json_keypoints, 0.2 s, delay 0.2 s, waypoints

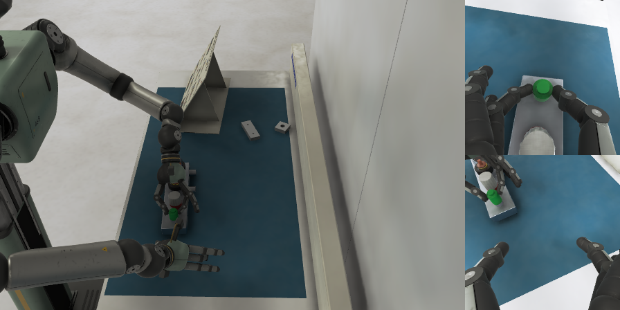R 526 -240 1036, 25 67 -70, 94 -34 0, 96, tips 0 -58 145, 23 102 129, 0 56 146, -23 100 132. L 462 -37 977, 7 -75 -66, -100 -10 0, 24, tips 0 22 145, 23 -75 146, 0 -20 147, -23 -75 146. Base. Camera 687 -1052 2095, -3 75 -66, 100 2 -1
{"right": {"points": [496.4, -320.6, 1120.1, 471.5, -220.2, 1035.9, 580.6, -259.8, 1036.5], "thumb": [0.0, -57.7, 144.8], "index": [23.0, 102.4, 129.0], "middle": [0.0, 56.1, 146.4], "ring": [-23.0, 99.9, 131.6]}, "left": {"points": [453.0, 52.7, 1056.2, 439.9, -38.9, 976.6, 483.5, -34.7, 976.6], "thumb": [0.0, 21.6, 144.8], "index": [23.0, -74.7, 146.4], "middle": [0.0, -19.8, 146.7], "ring": [-23.0, -74.8, 146.4]}, "base": [0.0, 0.0, 0.000]}

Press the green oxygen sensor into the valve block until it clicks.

{"right": {"points": [495.9, -320.2, 1120.0, 471.3, -220.0, 1035.8, 579.8, -259.3, 1036.4], "thumb": [0.0, -58.1, 145.1], "index": [23.0, 101.8, 129.2], "middle": [0.0, 55.7, 146.4], "ring": [-23.0, 102.9, 128.6]}, "left": {"points": [453.2, 52.9, 1058.7, 447.6, -38.2, 979.4, 476.2, -35.5, 979.5], "thumb": [0.0, 18.7, 143.8], "index": [23.0, -80.9, 143.3], "middle": [0.0, -15.1, 144.7], "ring": [-23.0, -81.1, 143.4]}, "base": [-0.3, -0.1, 0.000]}
